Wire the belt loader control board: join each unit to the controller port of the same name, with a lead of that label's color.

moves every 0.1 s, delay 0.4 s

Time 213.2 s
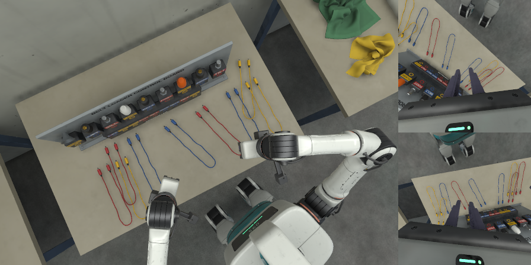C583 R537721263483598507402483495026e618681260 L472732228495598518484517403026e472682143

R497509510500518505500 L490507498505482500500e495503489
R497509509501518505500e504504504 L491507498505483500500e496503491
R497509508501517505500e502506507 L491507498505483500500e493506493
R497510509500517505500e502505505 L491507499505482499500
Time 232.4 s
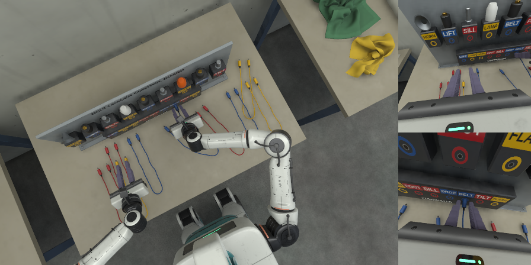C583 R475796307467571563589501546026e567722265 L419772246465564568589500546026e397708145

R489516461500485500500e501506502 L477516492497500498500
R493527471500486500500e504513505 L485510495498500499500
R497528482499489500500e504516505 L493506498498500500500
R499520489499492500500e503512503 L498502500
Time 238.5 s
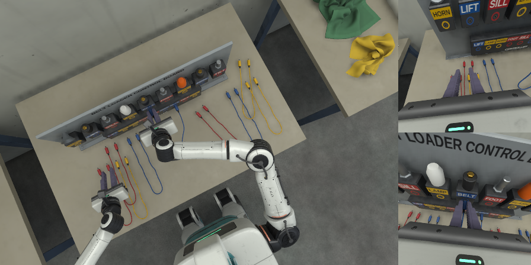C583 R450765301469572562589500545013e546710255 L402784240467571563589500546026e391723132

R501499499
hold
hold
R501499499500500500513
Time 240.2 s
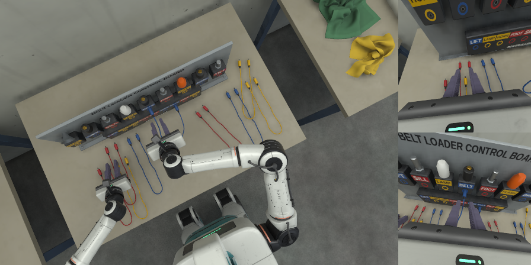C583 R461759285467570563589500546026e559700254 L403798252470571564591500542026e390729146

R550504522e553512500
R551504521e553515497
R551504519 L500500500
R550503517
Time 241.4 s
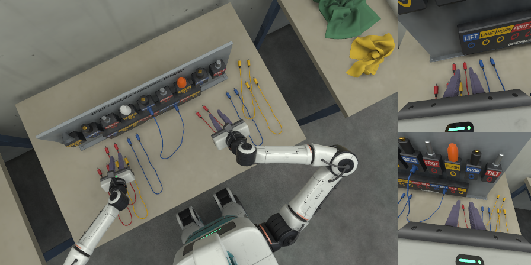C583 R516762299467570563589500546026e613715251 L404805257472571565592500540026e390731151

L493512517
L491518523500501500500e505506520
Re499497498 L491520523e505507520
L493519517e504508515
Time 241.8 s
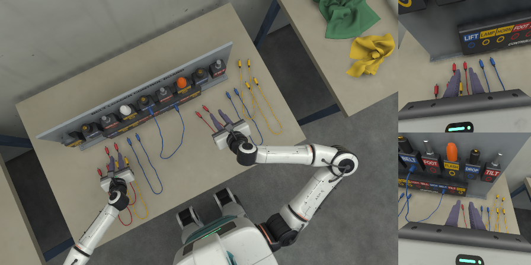C583 R516763299468571563589500546026e612715251 L404806257472571565592500540026e391731152

L495519510e503511512
L498514505e501507505
L500506502
hold
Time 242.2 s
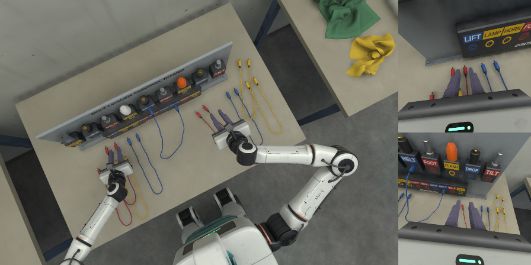C583 R516763299468571563589500546026e612714250 L400813267472571565592500539026e393735160

hold
L499500500500500500474
hold
hold
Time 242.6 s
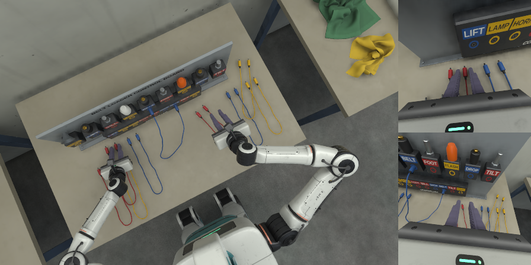C583 R516763299468571563589500546026e612714250 L399818269472571565592500539026e393737162

hold
hold
hold
hold
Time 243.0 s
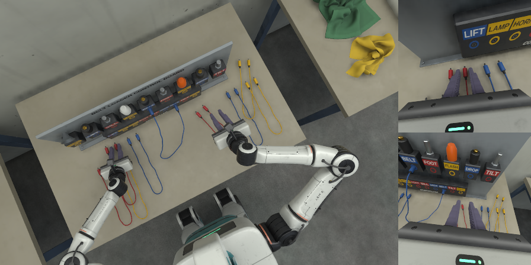C583 R516762299468571563589500546026e612714250 L399818269472571565592500539013e393737162

hold
L503488493
L508476487
L519471489
L530473498500499500500e504485506
L539479511500498500500e512486525
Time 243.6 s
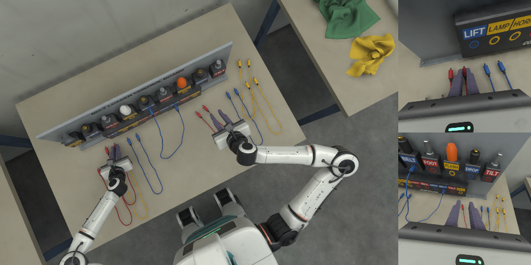C583 R516763299468571563589500546026e612714250 L399818268472571565592500539012e393736161

L545486520500498500500e519490539
L548490524500497500500e524493544
L548491525e527495543
L548491524500498500500e530495540
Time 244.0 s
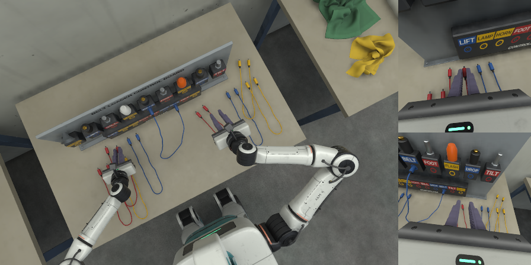C583 R516762298468571563589500546026e612714250 L409806266472570565592500540012e394730163

L545491524500498499500e531498537
L535493524e528500530
L523497523501499500500e523503523
L508501521e515503514
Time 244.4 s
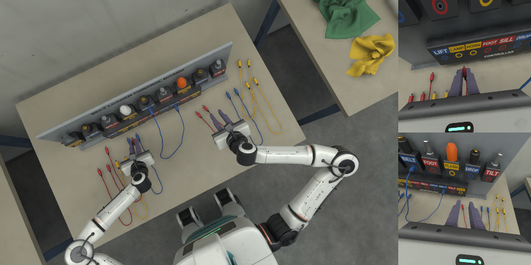C583 R516763299468571563589500546026e612714250 L429801276469571564590500543012e406727182

L497504518e507505507
L495503510
L498501503
L499499500500500500500
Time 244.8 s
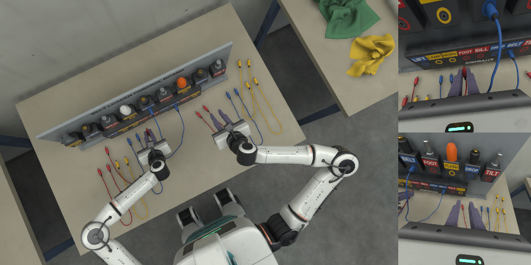C583 R516763299468571563589500546026e612714250 L443799287468571563589500545012e416728193

hold
hold
L500500500
L499500503
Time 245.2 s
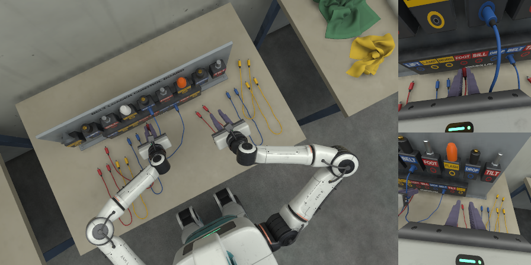C583 R516762299468571563589500546026e612714250 L441800290468570563589500545012e416729193

L497500507
L496500509
L496500509
L496500509
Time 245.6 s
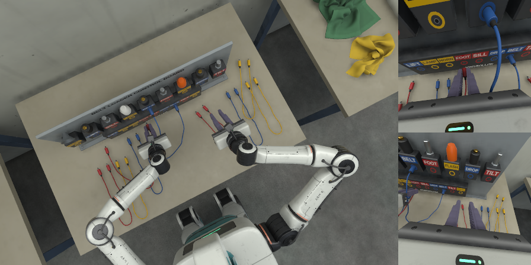C583 R516762299468571563589500546026e612714250 L441800291468571563589500545012e416729193

L495500509
L494500510
L493500512
L493500512
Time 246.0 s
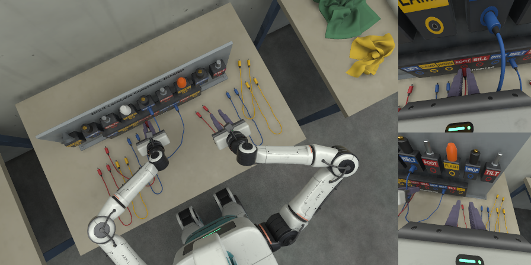C583 R516762298468571563589500546026e612714250 L439800294468571563589500545012e418730194

hold
L496500506
L498500501
L499500499
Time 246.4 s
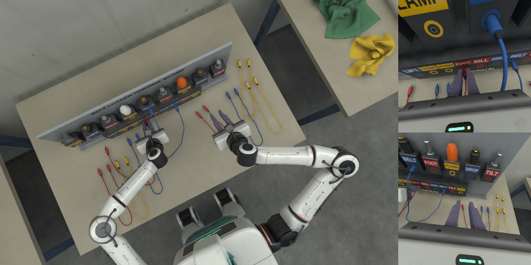C583 R516762298468570563589500546026e612714250 L439800295469572562589500545012e418730195

hold
L500500499
hold
hold
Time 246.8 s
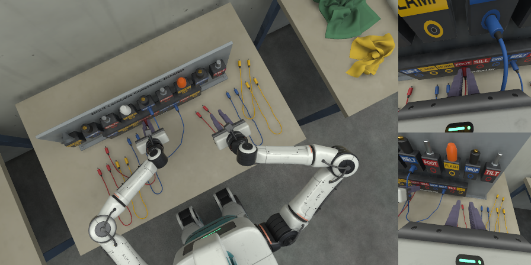C583 R516763299468571563589500546026e612714250 L439800295468571563589500545012e418730195

L500500499500500500514
hold
hold
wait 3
R505504503 L502496495
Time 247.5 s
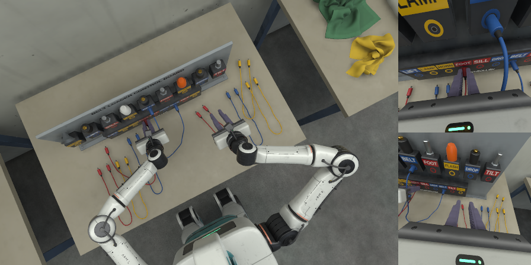C583 R516763299468571563589500546026e612714250 L439800295468570564589499545012e417730195

R513509507 L506488487
R523516511 L503484479
R530521514 L491485473e482485480
R533524516 L477490471499501500500e475487472
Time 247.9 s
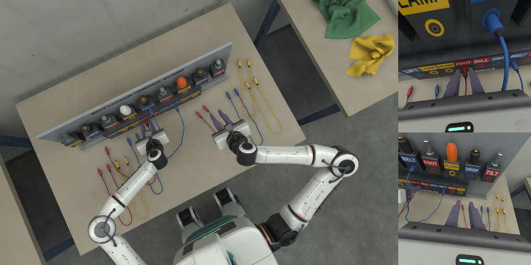C583 R516763299468571563589500546026e613714250 L439800294468571563589500545026e417730194

R535525517 L465496473499502500500e471493466
R534525516 L460501473500502500500
R532523516 L460502472500502500500
R527519513 L461502471500502500500
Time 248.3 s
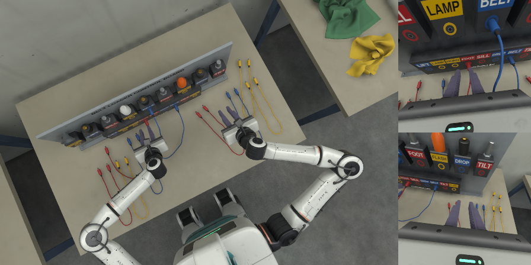C583 R528772305467571563589500546026e623724246 L436793283469571564590500545026e410724186

R520514510 L463504469499502500500e478503457
R512508506 L464509470499502500500e482506459
L463516474500502500500e485510461
L463520477500502500500e488512464
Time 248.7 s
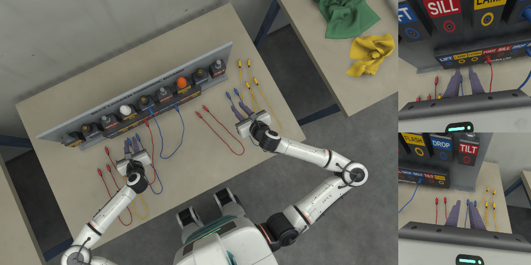C583 R543782312467571563589500546026e633735239 L416794269471570565591500541026e397726168

L465519479e491512468
L471517482500501500500
L478513487
L487507492
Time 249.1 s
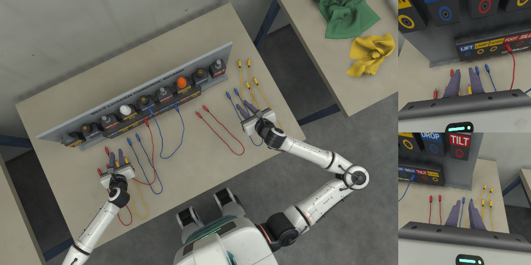C583 R545784314468571563589500546026e634737237 L403800259473571566592500538026e391729150

L495503497
hold
L500500500
hold
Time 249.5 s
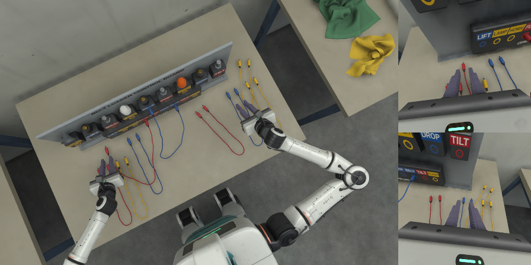C583 R545784314468571563589500546026e634737237 L393805253474570566593499537026e389733141

L498504506
L494511517
R500501500 L492518524499499500500
L491520524e505504529
L493519518
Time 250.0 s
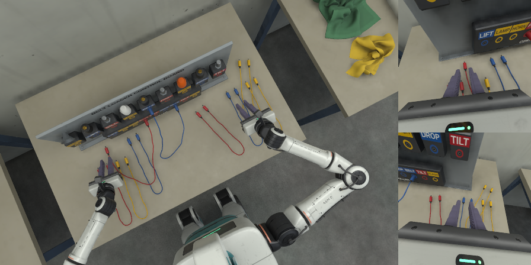C583 R545784313468571563589500546026e634737238 L393806253474570566593500538026e389734142

L496518511
L498514505
hold
hold
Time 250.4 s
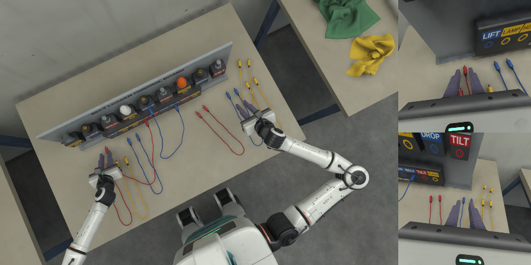C583 R545784313468571563589500546026e634737237 L389813262473571565592500538026e390736153

hold
L500500500500500500474
hold
hold
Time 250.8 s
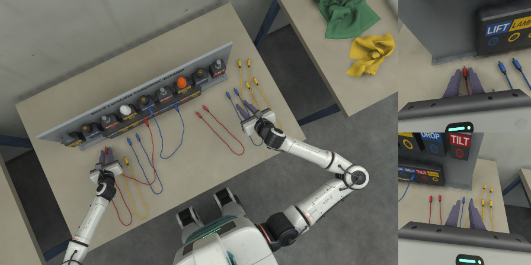C583 R545784313468571563589500546026e634737237 L388818264473571565592500538026e390738154

hold
hold
hold
hold
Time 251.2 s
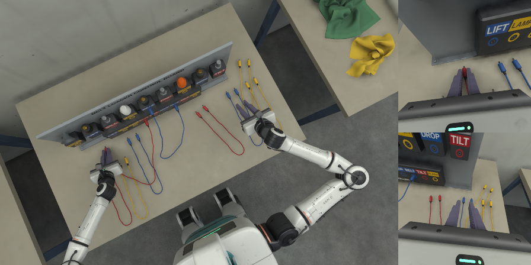C583 R545784313468571563589500546026e634737237 L388818264473571565592500538013e390738154

hold
L503489493
L507477485
L513468483e497485480
L519465485500499500500e499483485
L526463492e502483496
L533462499500499500500e504482505
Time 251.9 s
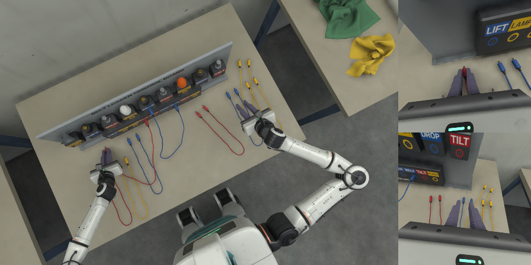C583 R545784314468571563589500546026e634737237 L389815262473571565592500538012e390736150

L536462502e506481511
L536462503500499500500e508479514
L537462503e510477516
L537462503
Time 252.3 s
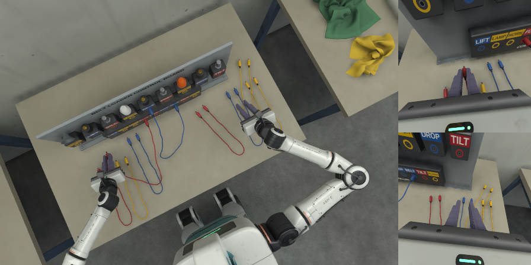C583 R545784313468571563589500546026e634737237 L399799257472571565592500539012e390728147

L537463503500499500500
L538465505
L541470509499499500500e521475527
L544476513e526476532
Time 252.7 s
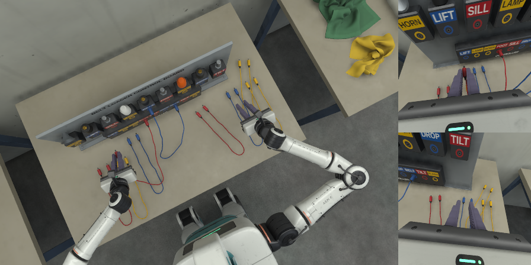C583 R545784313468571563589500546026e634737237 L415782258471571565591500540012e394719154

L547485517500499500500e529481536
L547492520e532487538
L547497522e535491538
L547500523501499500500e537495537
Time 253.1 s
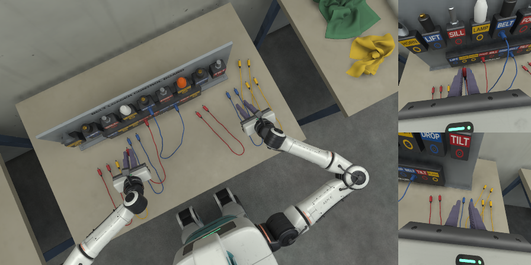C583 R545784313468571563589500546026e634737237 L432768262470571564591501542012e403709166

L548500523e539498535
L547500524e541500532
L545500526500500499500e542502529
L540499530500499499500
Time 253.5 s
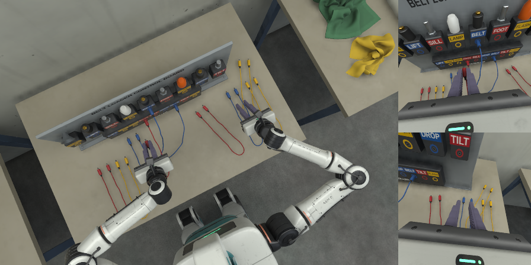C583 R545784313468571563589500545026e634737238 L452765271469571563590501543012e418704183

L522497537
L502496543501500500500
L490498540
L487500532
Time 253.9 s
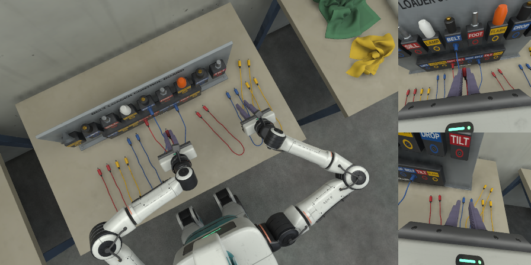C583 R545784313468571563589500545026e634736238 L472765282469571563590500545012e437705196

L488502525
L490504518
L494502510
L497500503
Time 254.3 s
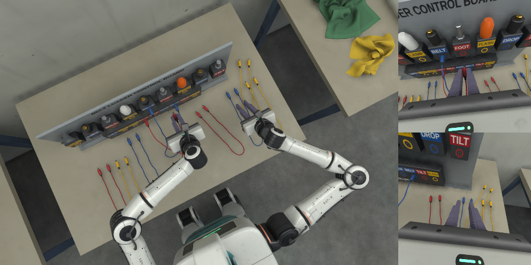C583 R545784313468571563589500546026e634736237 L474764299468572562589500545012e444711202

L499500500
hold
hold
L498500504
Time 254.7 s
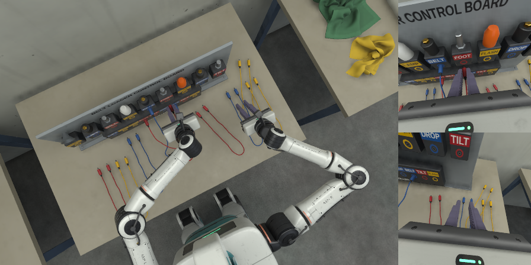C583 R545784313468571563589500546026e634737237 L470765305468571563589500545012e445713204

L496500508
L495500510
L496500509
L496500509
L494500510
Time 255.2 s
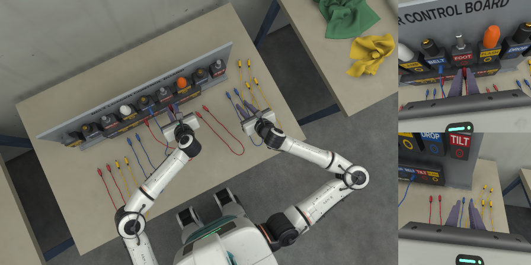C583 R545784313468571563589500546026e634737237 L469765306468571563589500545012e446714204

L493500511
L493500511
L493500511
L495500508
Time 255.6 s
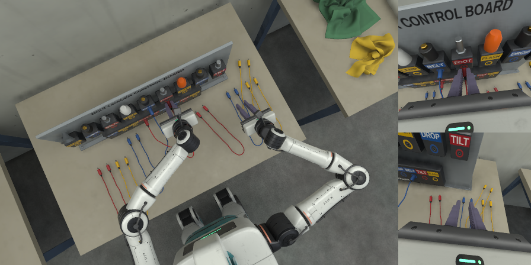C583 R545783313468570563589500546026e634737237 L468765309469572562589500545012e448716205

L497500503
L499500499
L499500498
hold
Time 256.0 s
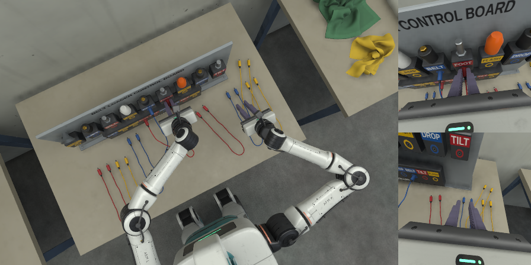C583 R545783313468570563589500546026e634737237 L468765310469572562589500545012e448716206

hold
L499500498500499500514
hold
hold
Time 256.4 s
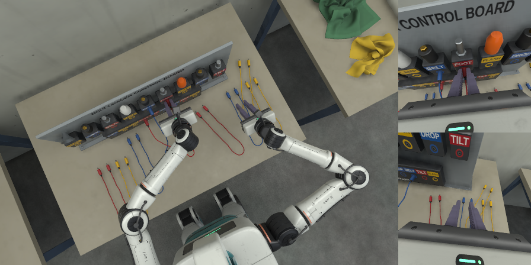C583 R545784314468571563589500546026e634737238 L468766310469571563589500545012e447716205

hold
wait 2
L501498499
L505491491
L510485481
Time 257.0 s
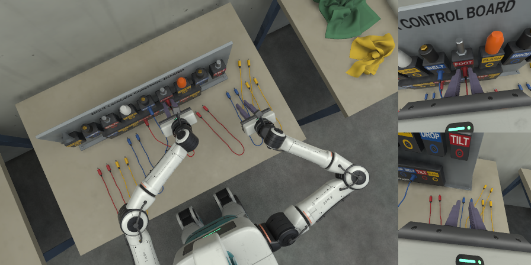C583 R545784313468571563589500546026e634737237 L468766310468571563589500545026e447716205

L513488470
L515496462
L513505457500501500500
L507512455e482486485
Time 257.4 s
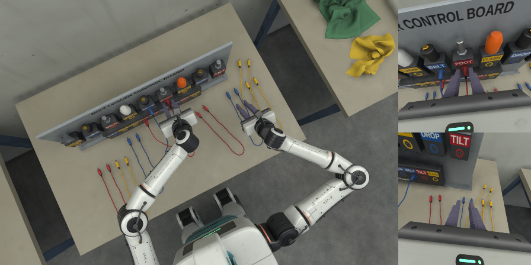C583 R545784314468571563589500546026e634737237 L469763307468571563589500545026e446712203

L489512457499501500500
L472507462
L461504468
L457502472499501500500
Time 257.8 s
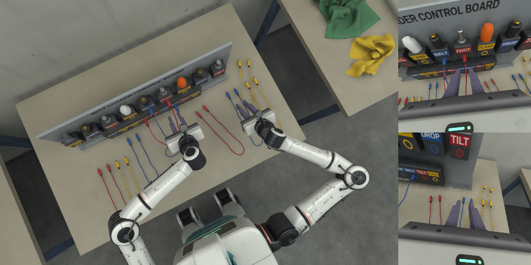C583 R545784313468571563589500546026e634737237 L475762290469570564590499544026e439706197

L455501474
L455502474e463502465
L457508474499500500500e466505464
L460515474499501500500e468511465
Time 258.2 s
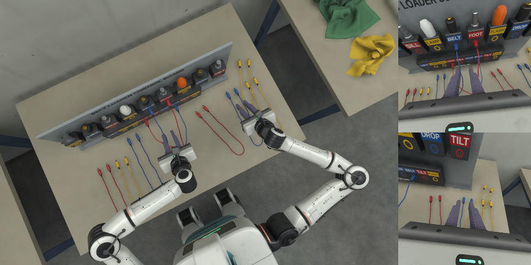C583 R545784313468571563589500546026e634737237 L463765274469570564590500543026e422704186

L463524475e471517468
L467531477e475520472
L472537479e478523477
L475539480500501500500e481524478
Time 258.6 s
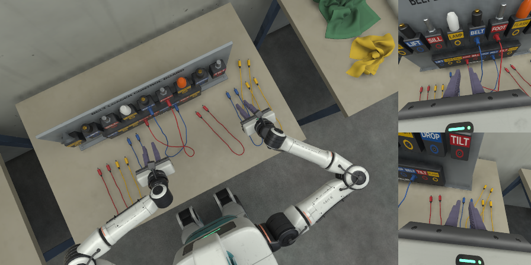C583 R545784313468571563589500546026e634737237 L444767263471571564591500542026e406707170

L476541480e483525477
L477541480e485526477
L478539480499501500500e487525476
L479535482e489523476
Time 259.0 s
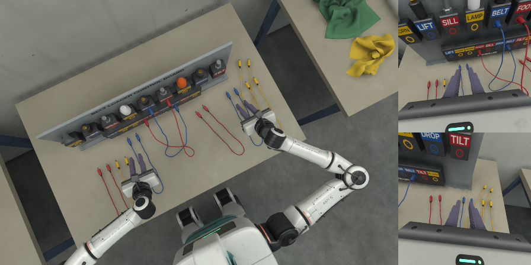C583 R545784313468571563589500546026e634737237 L431781253471571565591500541026e396717158

L484528486e492518481
L489520490e495516487
L494509495
L498502499
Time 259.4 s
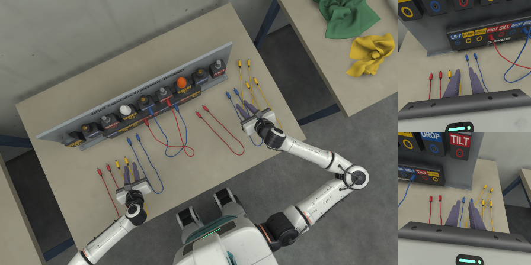C583 R545784313468571563589500546026e634737237 L420800243472571565592500539026e390728147

hold
hold
L496505508
L493511516501501500500
